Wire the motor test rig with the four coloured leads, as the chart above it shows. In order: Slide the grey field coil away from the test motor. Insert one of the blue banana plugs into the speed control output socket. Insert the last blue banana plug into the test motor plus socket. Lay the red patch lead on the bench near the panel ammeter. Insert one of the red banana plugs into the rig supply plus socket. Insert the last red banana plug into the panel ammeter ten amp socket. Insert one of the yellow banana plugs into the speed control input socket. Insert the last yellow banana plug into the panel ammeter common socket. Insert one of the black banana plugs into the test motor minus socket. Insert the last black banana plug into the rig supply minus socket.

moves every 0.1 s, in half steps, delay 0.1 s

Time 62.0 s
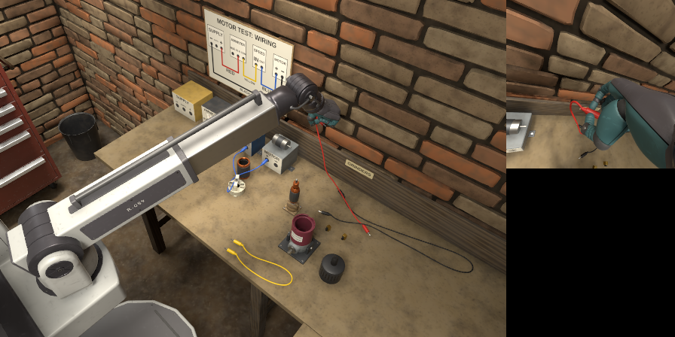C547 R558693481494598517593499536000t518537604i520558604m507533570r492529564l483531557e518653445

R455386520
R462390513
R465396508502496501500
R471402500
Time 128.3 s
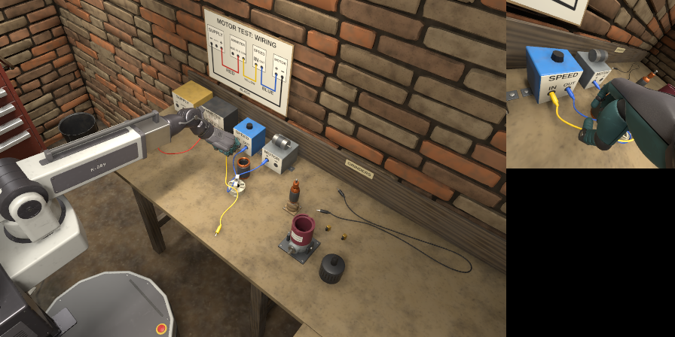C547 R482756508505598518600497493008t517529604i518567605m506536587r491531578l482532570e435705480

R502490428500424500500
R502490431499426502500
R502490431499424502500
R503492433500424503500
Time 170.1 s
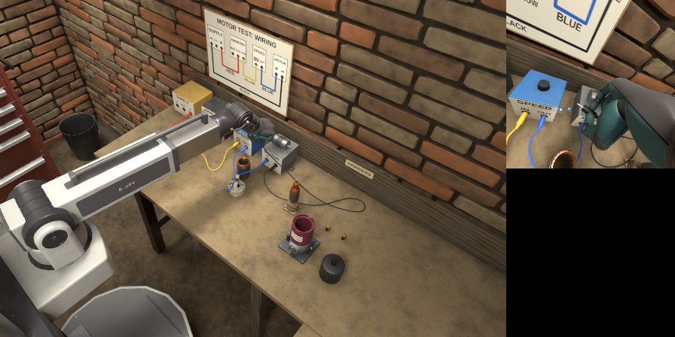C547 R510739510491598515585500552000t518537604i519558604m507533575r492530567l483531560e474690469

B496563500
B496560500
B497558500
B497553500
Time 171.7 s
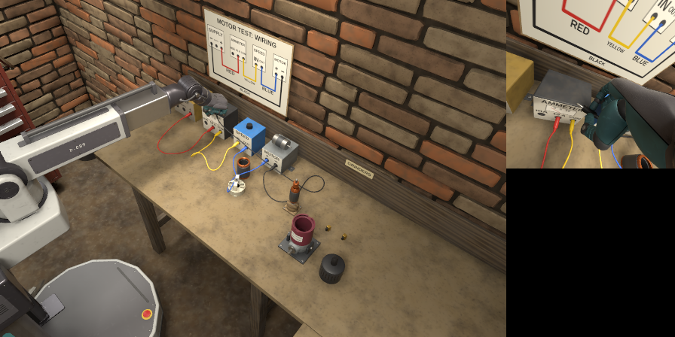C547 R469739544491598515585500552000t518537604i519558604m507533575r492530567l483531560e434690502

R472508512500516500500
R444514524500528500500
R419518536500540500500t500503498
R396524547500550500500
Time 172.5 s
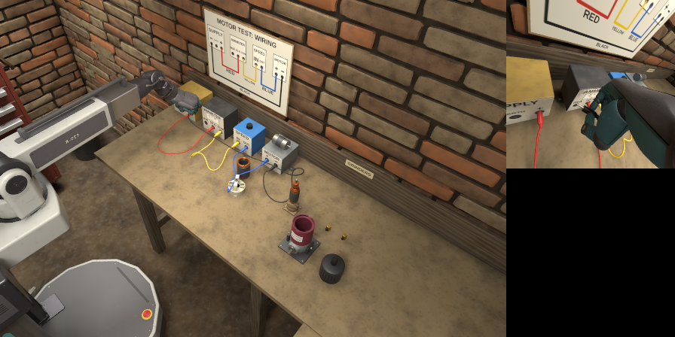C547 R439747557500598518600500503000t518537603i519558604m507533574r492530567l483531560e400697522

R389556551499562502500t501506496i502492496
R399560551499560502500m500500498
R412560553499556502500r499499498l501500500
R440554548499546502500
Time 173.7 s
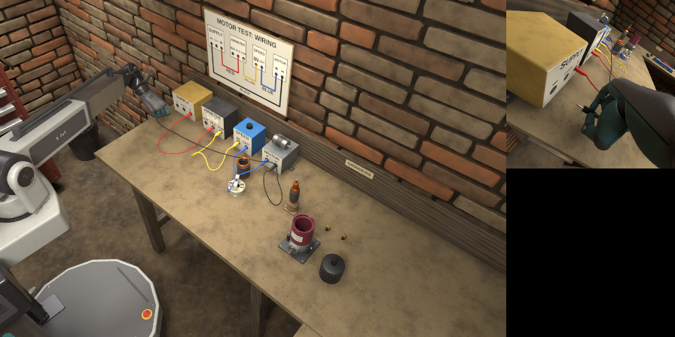C547 R408769577511598513577500436000t517537603i519559605m507533572r492529565l483531558e373716562

hold
hold
R503498500
hold
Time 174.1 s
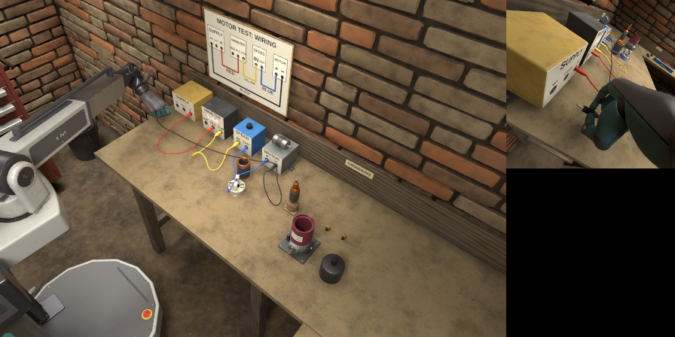C547 R408769577511599513577500436000t517537603i519559605m507533574r492530567l483531560e373716562

hold
hold
R510500510500502500500
R519500518
R528500529500504500500
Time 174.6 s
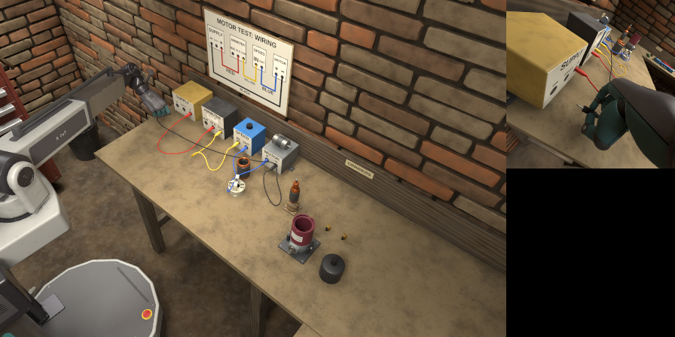C547 R408769578511598513576500436000t517537603i519559605m507533574r492530567l483531560e374715562

R534500536500504500500
R527500531500504500500
R518498520
R509498509
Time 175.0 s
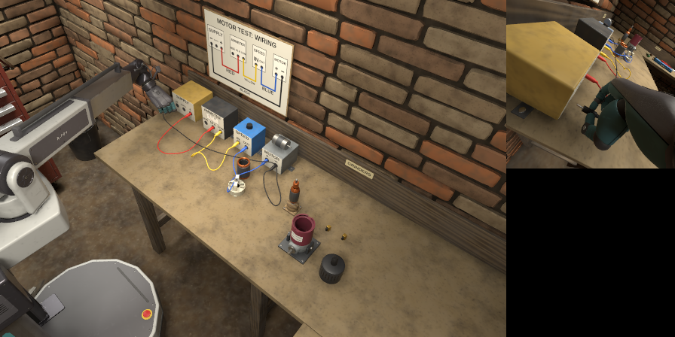C547 R414769585511599513575500433000t517537603i519559605m507533574r492530567l483531560e379716570

hold
Rt501501499i501495497m500500501r499500500
hold
R502500501
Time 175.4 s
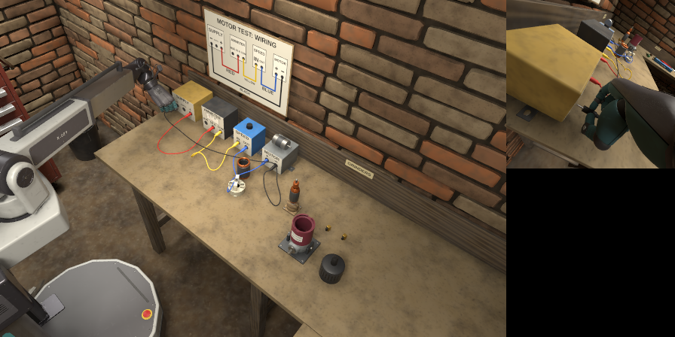C547 R415769586511599513574500433000t518537603i519559605m507533574r492530567l483531560e380716571

R507500505
R509502509
R509500511501500498500
R508500510502500497500
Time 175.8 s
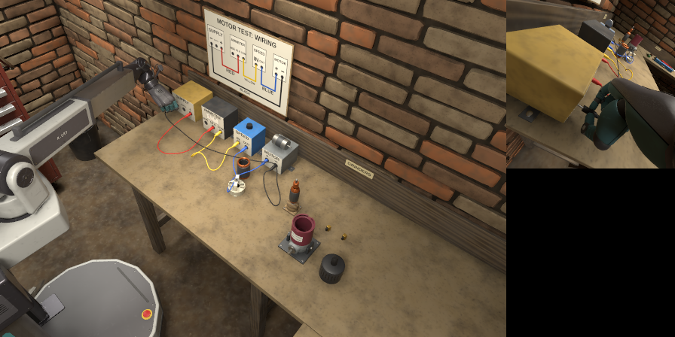C547 R416769587511599513574500433000t518537603i519559604m507533575r492530568l483531560e381716572

R507500505
Rr500500499
Rt501502498i501494497m500500499r500500498
Rt501503498m500500498r500500496l501500499
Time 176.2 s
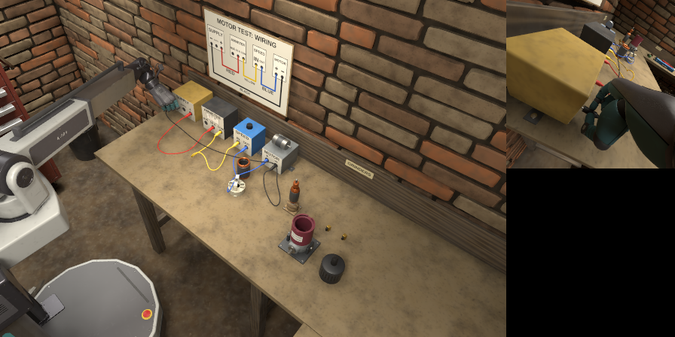C547 R417769588513598514574499433000t518537603i519559604m507533575r492530568l483531560e381716573

Rt501506497i501491495
Rt502513492i503485490m500501500r500500498l501500500
Rt503521485i505479483
R502500501t503522483i505479482m500500499r500500498l501500500
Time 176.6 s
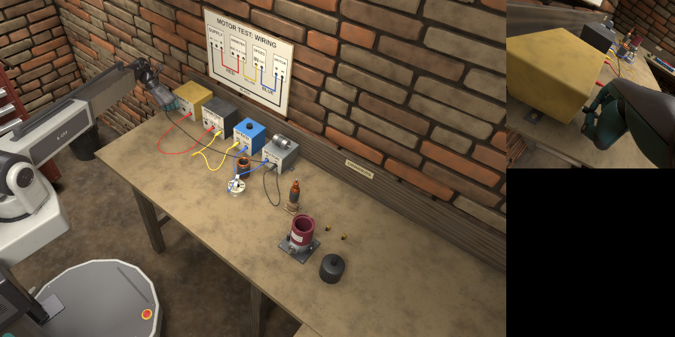C547 R417769588513598514574499433000t518537604i519557604m507533573r492530566l483530559e381716573

Rt503524482i505479483m500499497l501501499
R505500503t504525481i505480484r500500497
R507500507
R510500510t504524480m500500499
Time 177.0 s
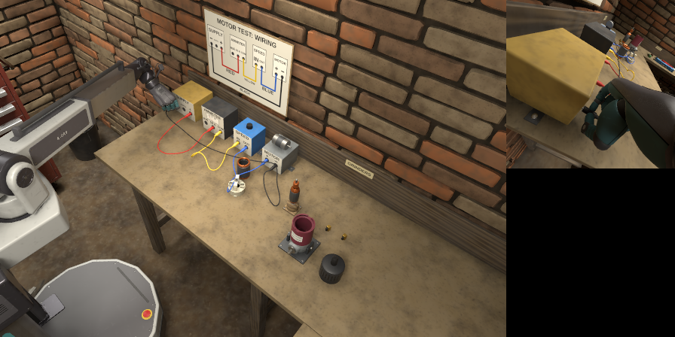C547 R417769588513598514574499433000t518537604i519556603m507532571r492530564l483531557e381716573

R512500511
R512500514
R512502514
R512502514
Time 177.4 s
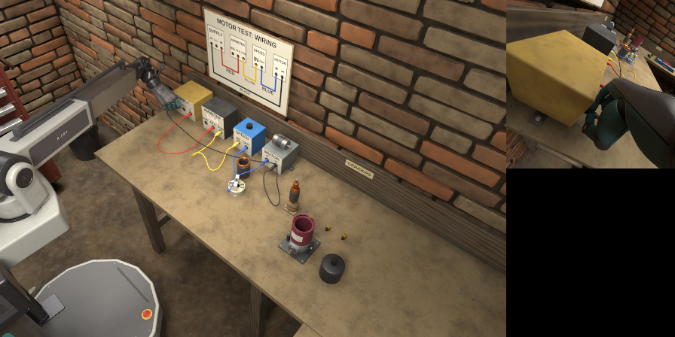C547 R418769590513598514574499433000t517538604i519556603m507532570r492530564l483531557e382716575

R512502514
R515502518t505523481i506478481m500500499l501500500
R516502519
R502502501
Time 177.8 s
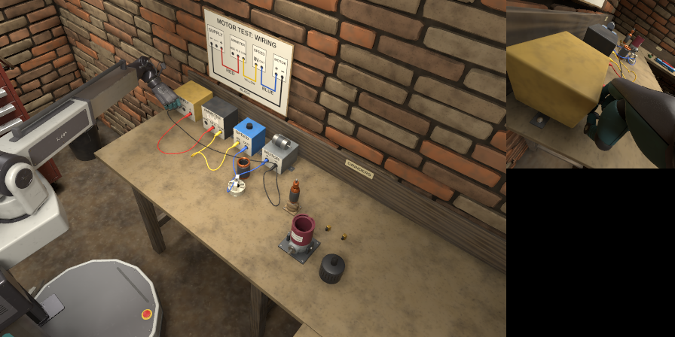C547 R419769590513598514574499433000t514538604i519556604m507532570r492530564l483531557e383717576

hold
hold
hold
hold
hold
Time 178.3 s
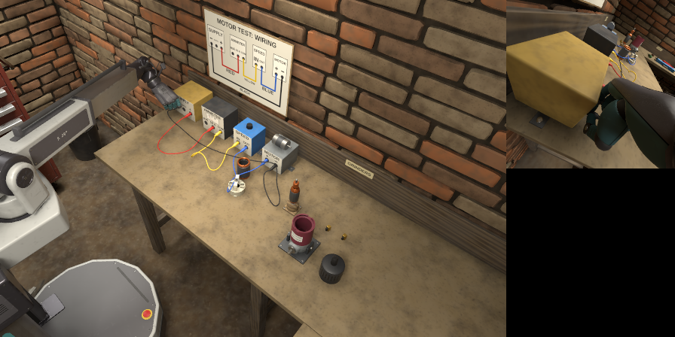C547 R419769590513598514574499433000t515538604i519556604m507532570r492529564l483531557e383716575

R500502503
R500502500
R498502499
R497502498
hold
hold
R501500498500500500500
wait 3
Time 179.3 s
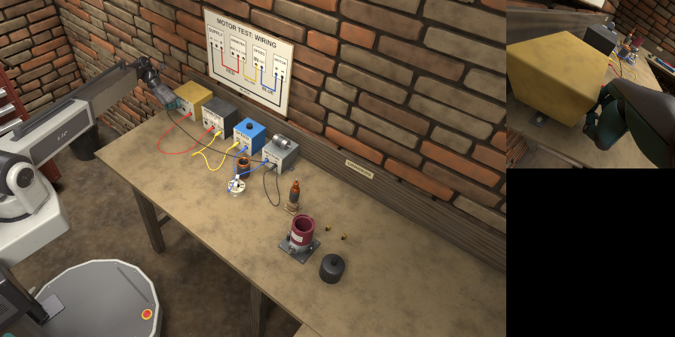C547 R418769590513598514575499433000t516538605i519556604m507532570r492529564l483531557e383716575

R501500498
Rt504523481
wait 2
Rt504523482i505479482
Rt502512492i503489492
Rt501500500i499500500r500499500l499500500
Rt500499500i500501500r499500500l499500500
Rr500501500l501500500
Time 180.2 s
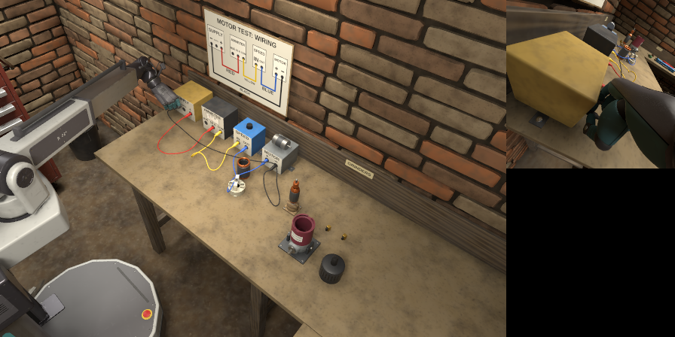C547 R418769590513598514575499433000t515538605i519557604m507532570r492529564l483531557e383716575

R503500500t500499499i500501500r500501500l501500500
Rt501498499
Rt500494500i499505501m500500502r500500501l500500502
Rt501490499i498510501m500501508r499501504l500501505
Rt501493500m500501506r499500509l500500506
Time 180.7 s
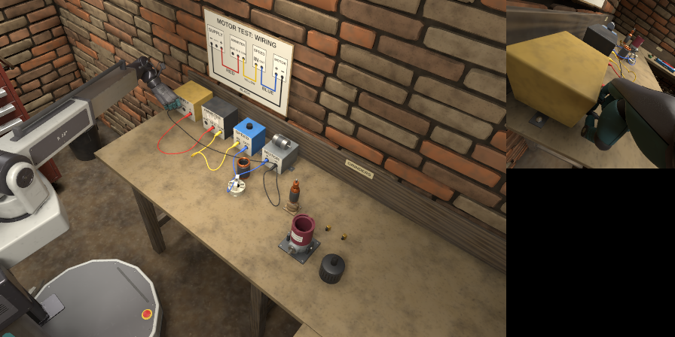C547 R418769590513598514575499433000t516533605i518561605m507532571r492530565l482531557e383716575

Rt501498499i499504500m500502510r499501506l500501509
Rt501501500r499501505l500500505
Ri500499500m499502506r500501503
R498496496i500499500m499502504r500501503l500501502
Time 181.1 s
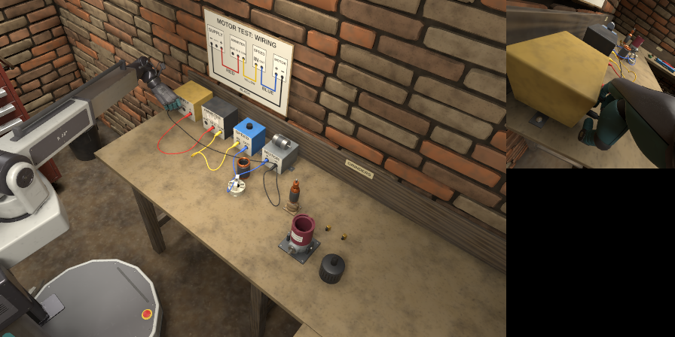C547 R418769590513598514575499433008t517528604i518567605m507534581r491531573l482531565e383716575

R491490491l500501502
R485478482m500501503r500500503l500501505
R479466473
R472448463m500501502l500501502
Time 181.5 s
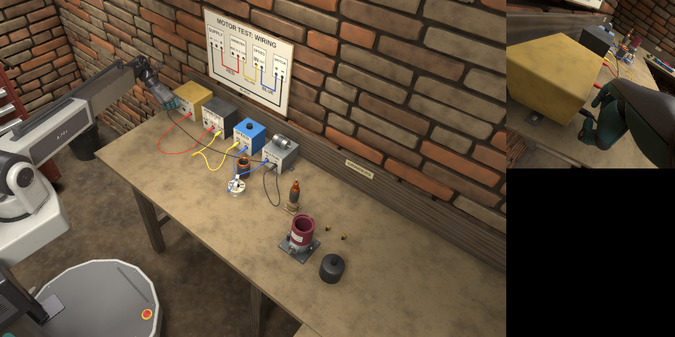C547 R416765587513598514575499433008t517529604i518567605m506536585r491532577l482532569e381714573

R465430456m500501502l500500501
R458414449
R454408444m500500501
R455406442
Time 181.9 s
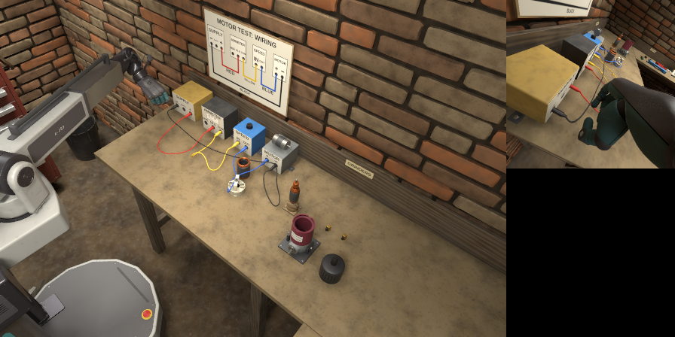C547 R408750578513598514575500433008t517529604i518567605m506536587r491531578l481532570e374702563

R461412448499500502500
R469432461
R481456475
R492478487
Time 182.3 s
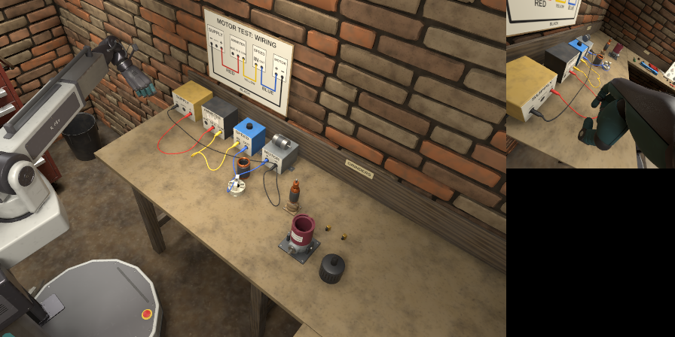C547 R400733568513598514575500434008t517529604i518567605m506536587r491531578l481532570e366686552

hold
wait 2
R503500500
Rt500498500i500502500
Rt500494500i499506500
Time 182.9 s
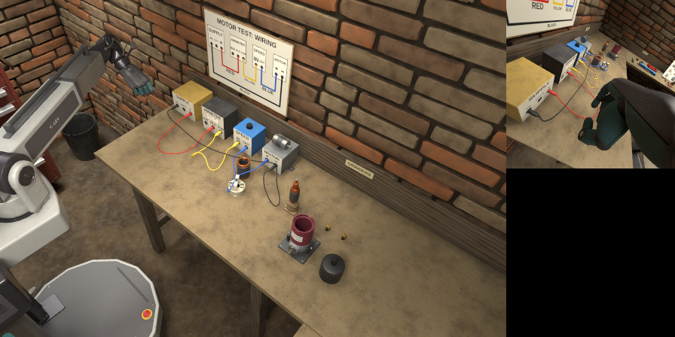C547 R399731567513598514575500433008t517529604i518567605m506536587r491531578l481532570e365684551

Rt499492502i499509500
Rt499490503i499510500
Rt498489505i498510505
Rt498488509i498511510
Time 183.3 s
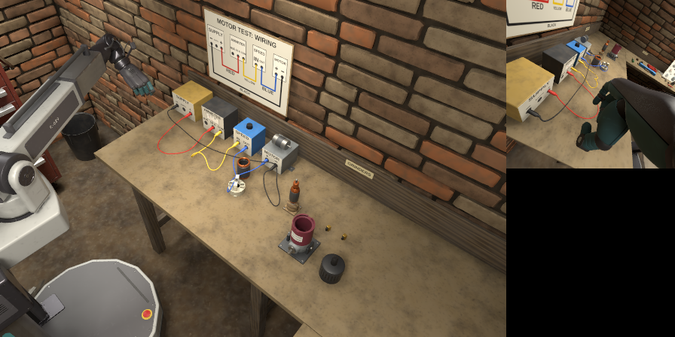C547 R399731567513598514575500433023t516519606i517577605m506536587r491531578l481532570e365684551

Rt499488513i499511514
Rt500491511i500508511
Rt501491507i500507506
Rt500489503i500510500
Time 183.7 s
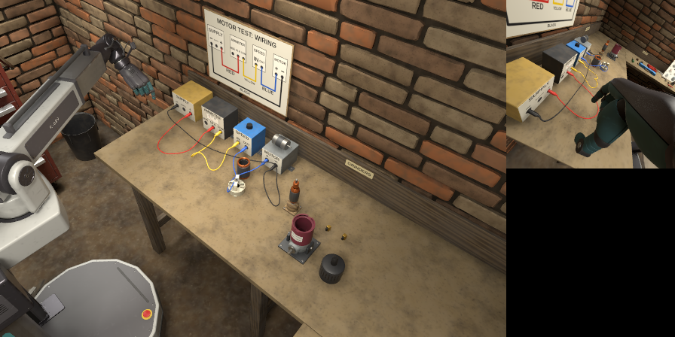C547 R399732567513598514575500433043t515505620i515590621m506536587r491531578l481532570e365684551

Rt503488502i501511498
Rt500489500i501509497
Rt499494500
hold
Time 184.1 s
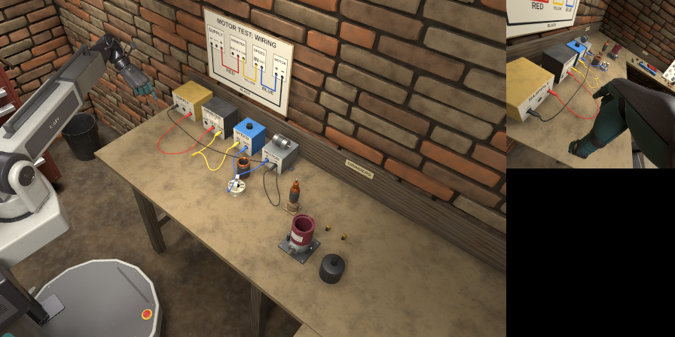C547 R399732567513598514575500433062t517492622i516602619m506536587r491531578l481532570e365684551

Rt499499500
hold
hold
hold
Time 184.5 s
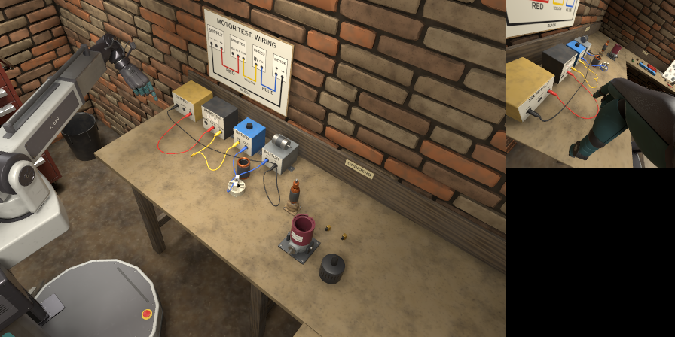C547 R399732567513598514575500433065t515490622i516603619m506536587r491531578l481532570e365684551

hold
hold
hold
hold
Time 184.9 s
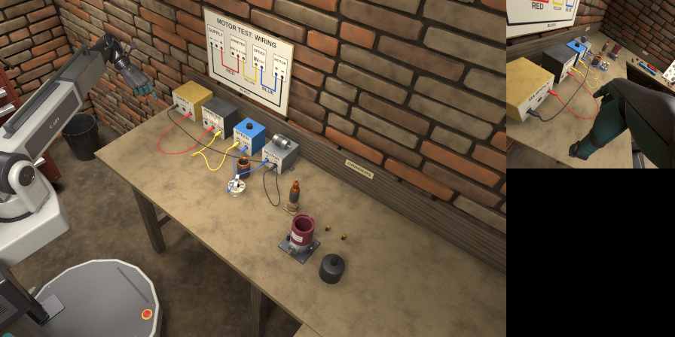C547 R399732567513598514575500433065t515490622i516603619m506536587r491531578l481532570e365684551

done
